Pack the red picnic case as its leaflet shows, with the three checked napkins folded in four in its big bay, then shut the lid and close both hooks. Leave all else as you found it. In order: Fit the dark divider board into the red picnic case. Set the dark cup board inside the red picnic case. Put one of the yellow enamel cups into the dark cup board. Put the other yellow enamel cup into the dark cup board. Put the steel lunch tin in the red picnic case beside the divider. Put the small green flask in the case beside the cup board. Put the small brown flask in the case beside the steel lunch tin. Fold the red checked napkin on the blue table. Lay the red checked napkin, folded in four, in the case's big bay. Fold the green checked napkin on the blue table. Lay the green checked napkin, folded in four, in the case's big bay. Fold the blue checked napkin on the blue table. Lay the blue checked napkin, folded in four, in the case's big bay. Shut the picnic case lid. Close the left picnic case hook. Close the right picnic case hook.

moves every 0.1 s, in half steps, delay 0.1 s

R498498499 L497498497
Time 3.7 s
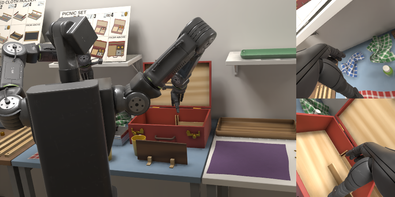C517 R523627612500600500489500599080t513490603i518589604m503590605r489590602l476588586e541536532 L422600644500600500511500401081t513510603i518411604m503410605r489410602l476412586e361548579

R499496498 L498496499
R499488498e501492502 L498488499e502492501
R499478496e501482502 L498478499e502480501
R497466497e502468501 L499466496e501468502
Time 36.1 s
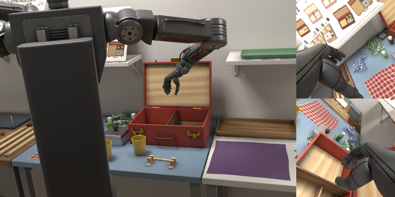C517 R520607620498600503413497549027t513519604i518559605m504559605r489559602l477561592e557531542 L388556613500600501467501405081t513510603i518411604m503410605r489410602l476412586e314500550

R508398462496538499500 L414544416500532500500
R506398463496540499500 L414544416500532500500
R507400465498538499500 L414544418498532501500
R507404467498536499500e487400454 L420542423498530501500
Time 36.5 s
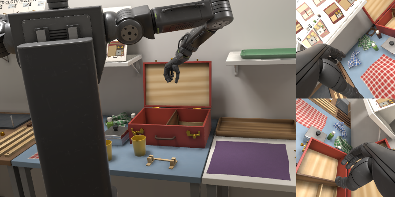C517 R521589614500600501427499568027t513519604i518559605m504559605r489559602l477561592e558512535 L373563599500600501450501413081t513510603i518411604m503410605r489410602l476412586e304512530

R506414471498532499500e482410459 L428538431500528500500
R506434477498526499500 L445530445500522500500
R506454484498518501500 L462520461500516500500
R504474491 L479512477
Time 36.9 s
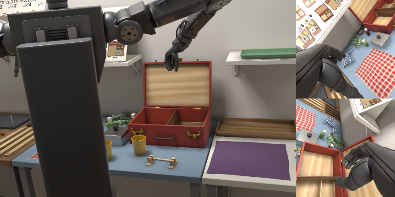C517 R522579610501600500437500578027t513519604i518559605m504559605r489559602l477561592e555499530 L364568590501600501440501420081t513510603i518411604m503410605r489410602l476412586e301523514

hold
hold
hold
hold
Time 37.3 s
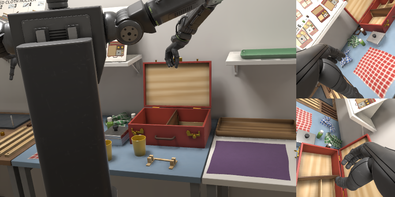C517 R523577610500600500440500580027t513519604i518559605m504559605r489559602l477561592e555498529 L362569589500600500438501422081t513510603i518411604m503410605r489410602l476412586e301525512

R499498496
hold
hold
L499498496
R501500498
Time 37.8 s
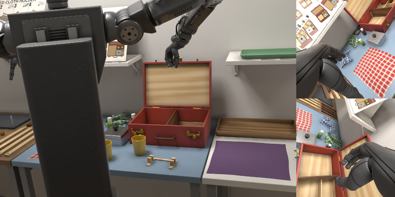C517 R523577609500600500440500580027t513519604i518559605m504559605r489559602l477561592e555498529 L362569588500600500438500422081t513510603i518411604m503410605r489410602l476412586e301525512

hold
L499498496
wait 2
B501500497
B503500490
B505500478
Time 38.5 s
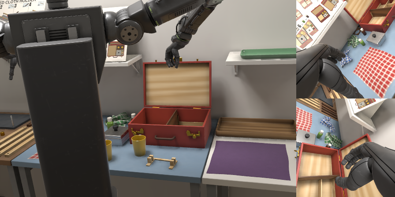C517 R523577609500600500440500580027t513519604i518559605m504559605r489559602l477561592e555498528 L362569589500600500437501422081t513510603i518411604m503410605r489410602l476412586e301525513

B508499466
B511499454
B514499444
B516499436
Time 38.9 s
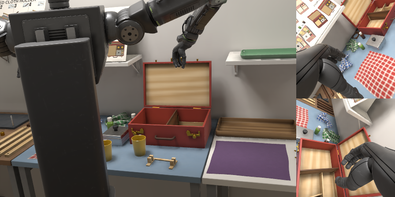C517 R534576602500600500449500586027t513519604i518559605m504559605r489559602l477561592e557498517 L371569599500600500430501429081t513510603i518411604m503410605r489410602l476412586e303525534

B518498429
B520498423
B520498419
B520498418
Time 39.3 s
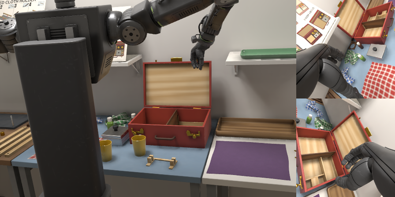C517 R552577587500600500468500595027t513519604i518559605m504559605r489559602l477561592e558498498 L393569618500600500416501445081t513510603i518411604m503410605r489410602l476412586e313525568

B520497418
B520498420
B519498424
B518498430
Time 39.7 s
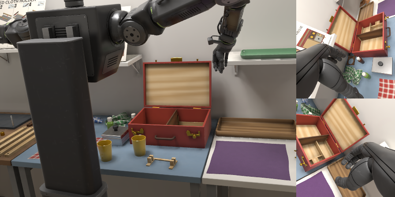C517 R569577565500600500491500600027t513519604i518559605m504559605r489559602l477561592e553498477 L421569632500600500406500466081t513510603i518411604m503410605r489410602l476412586e332525602

B516498438
B513499446
B511499456
B508500467
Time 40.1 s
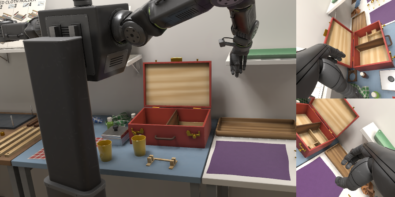C517 R578577547500600500508500600027t513519604i518559605m504559605r489559602l477561592e548498464 L444569638500600500401500483081t513510603i518411604m503410605r489410602l476412586e349525622

B505500480
R498498499 B502500491
hold
hold
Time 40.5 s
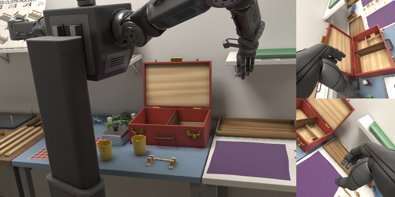C517 R580577541500600500513500599027t513519604i518559605m504559605r489559602l477561592e546498461 L451569639500600500401500488081t513510603i518411604m503410605r489410602l476412586e353525627

hold
hold
hold
R498504499 L498504499
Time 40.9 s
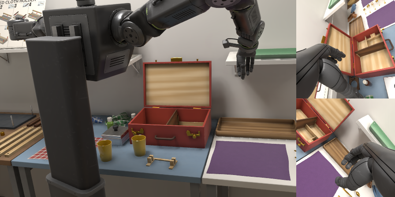C517 R580577541500600500513500599027t513519604i518559605m504559605r489559602l477561592e547498461 L451569639500600500401500488081t513510603i518411604m503410605r489410602l476412586e353525627

R498514499e500516500 L498514499e500516500
R498528499e500530500 L497528497e500530500
R498542499e500546500 L498544499e501546502
R498556499e500556500 L499556498e501554502
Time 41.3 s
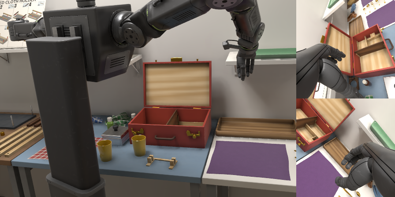C517 R580579541500600500513500599027t513519604i518559605m504559605r489559602l477561592e547502461 L450572639500600500401500488081t513510603i518411604m503410605r489410602l476412586e353528627

R498568499e502564501 L500568500e501560502
R498570499e502566501 L498570499e500562500
R498566499e502562501 L498566499e500562500
R498560499e500560500 L498562499e500560500
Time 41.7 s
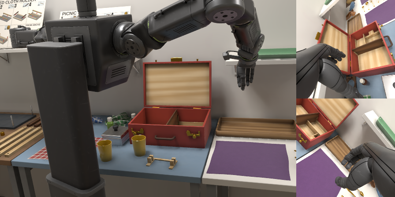C517 R580590541500600500513500599027t513519604i518559605m504559605r489559602l477561592e547511461 L451582639500600500401500488081t513510603i518411604m503410605r489410602l476412586e353538627

R498558499e500560500 L498558499e500560500
R499558498e500560500 L498560499e500560500
R499560498e500560500 L498560499e500560500
R499560498e500560500 L498560499e500560500
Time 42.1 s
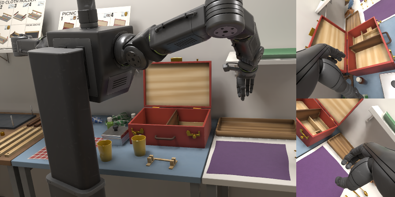C517 R580599541500600500513500599027t513519604i518559605m504559605r489559602l477561592e547521461 L451591639501600500401501488081t513510603i518411604m503410605r489410602l476412586e353547627

R498560499e500560500 L498560499e500560500
R498558499e500560500 L498558499e500560500
R498558499e500560500 L498558499e500560500
R498558499e500560500 L499560498e500560500
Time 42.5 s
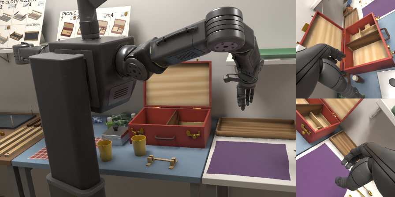C517 R580609541500600500513500599027t513519604i518559605m504559605r489559602l477561592e547530461 L450602639501600500401501488081t513510603i518411604m503410605r489410602l476412586e353556627

R498558499e500562500 L499560498e501560502
R498560499e500562500 L499560498e501560502
R499558498e500560500 L498558499e500560500
R499556498e500560500 L498556499e500560500
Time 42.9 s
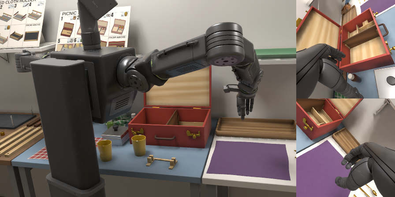C517 R580618541500600500513500599027t513519604i518559605m504559605r489559602l477561592e547539461 L451610639501600500401501488081t513510603i518411604m503410605r489410602l476412586e353565627

R499550498e498558499 L498550499e500560500
R498540499e495550497 L498542499e500554500
R498528499e498536499 L498528499e500540500
hold
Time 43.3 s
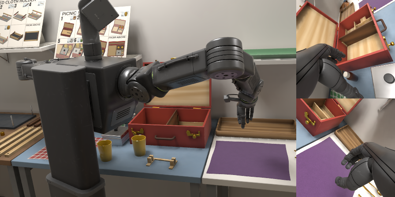C517 R580625541500600500513500599027t513519604i518559605m504559605r489559602l477561592e546547461 L450618639500600500401500488081t513510603i518411604m503410605r489410602l476412586e353574627

hold
hold
hold
hold
hold
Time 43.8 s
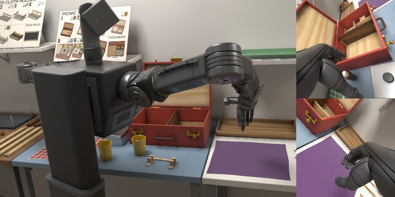C517 R580627541500600500513500599027t513519604i518559605m504559605r489559602l477561592e546548461 L450619639500600500401500488081t513510603i518411604m503410605r489410602l476412586e353575627

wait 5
Li501500500r500506501l500501500
Lm501500500r500528499l501515506
Li502500500r501552479l504541500
Lm502500500r502547457l506552479
Lr500526460l504536462
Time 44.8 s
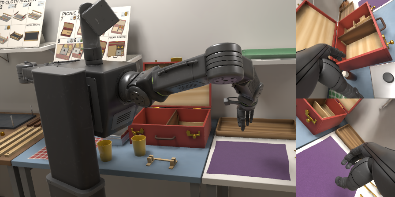C517 R580627541500600500513500599027t513519604i518559605m504559605r489559602l477561592e546548461 L450619639500600500401500488081t513510603i519411604m504410605r491453592l479443590e353575627

Lr500504476l501514466
Lr501500491l500500482
Ll500500494
L500504500t500495501i500508501m500505500r501500498l501500498
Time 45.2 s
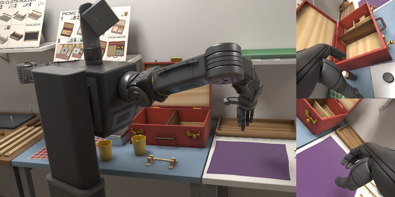C517 R580627541500600500513500599027t513519604i518559605m504559605r489559602l477561592e546548461 L450619639500600500401500488081t513511603i520411604m505410605r491466557l481467551e353575627

L500512500502504499500t500490501i500513501m500511500
L499530504504508501500t500488501i500513500m500512500
L501554510509514502500t500487500i500511500m500512500
L502576520513520501500t500488500i500512500m500512500
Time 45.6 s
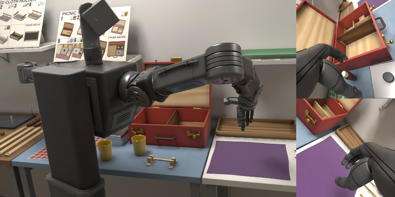C517 R580627541500600500513500599027t513519604i518559605m504559605r489559602l477561592e546548461 L451622639500600501400500490064t513500605i520425605m505422605r492466556l482467550e354575627

L504594530517528501500t500488500i500512500m500512500
Re500498500 L508594543516532499500t500487500i500511500m500512500e532500531
L513576559516534499500t500490500i500505500m500507500
L514554563512532499500t500497500i500503500m500505500
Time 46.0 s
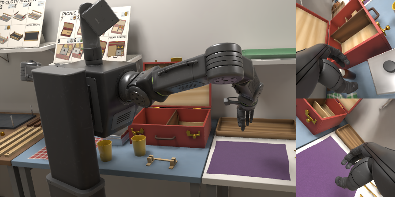C517 R580627541500600500513500599027t513519604i518559605m504559605r489559602l477561592e546548461 L452635645500600509400500504034t513485605i520439605m505437605r492466556l482467550e358574632

L514530556510524499500t500497500m500503500
L509516539506516498500t500494499i500505499m500504499r500500499l500500499
L504506522t500499500i500501500m500502500l500499500
Lt499500500l500499500
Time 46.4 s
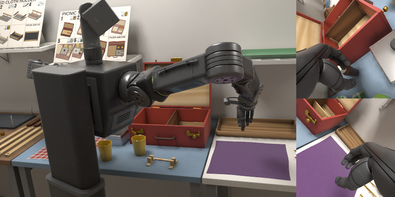C517 R580627541500600500513500599027t513519604i518559605m504559605r489559602l477561592e546548461 L454641653502599513402500517024t513479604i520443605m505441605r492466555l482467550e363574635

Lt500502500l500500501
hold
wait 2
Ll500500499
Re499500498 Le498516499
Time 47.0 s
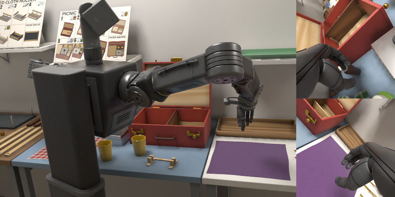C517 R580627541500600500513500599027t513519604i518559605m504559605r489559602l477561592e546548461 L454641654503599514402500518027t513481604i520442605m505441605r492466555l482467550e363574635

hold
Re500500500 Le495528495
Le496526493
Le496528493
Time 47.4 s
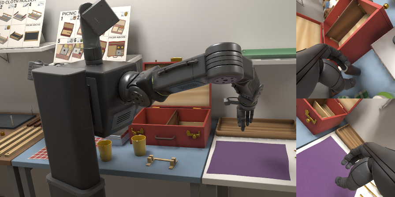C517 R580627541500600500513500599027t513519604i518559605m504559605r489559602l477561592e546548461 L454641654503599513402500518026t513481604i520442605m505441605r492466555l482467550e362577635

Lr500500501e496526493
Le498524494
Le496526493
Le498526494
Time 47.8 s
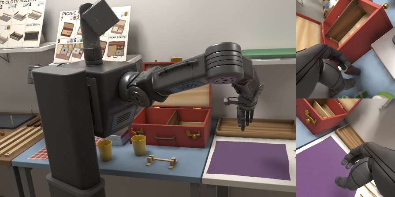C517 R580627541500600500513500599027t513519604i518559605m504559605r489559602l477561592e546548461 L454641654503599513402500518026t513481604i520442605m505441605r492466556l482467550e361581634

Le498532492
Le498532492
Le497536490
Le499540490
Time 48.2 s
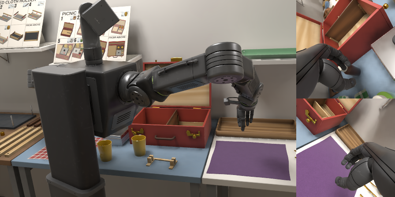C517 R580627541500600500513500599027t513519604i518559605m504559605r489559602l477561592e546548461 L454641654503599513402500518026t513481604i520442605m505441605r492466556l482467550e361586633

Le501548487
hold
Le502532491
hold
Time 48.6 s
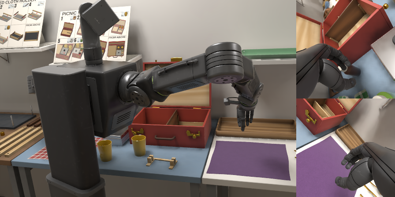C517 R580627541500600500513500599027t513519604i518559605m504559605r489559602l477561592e546548461 L454641654503599513402500518026t513481604i520442605m505442605r492466556l482467550e361591631

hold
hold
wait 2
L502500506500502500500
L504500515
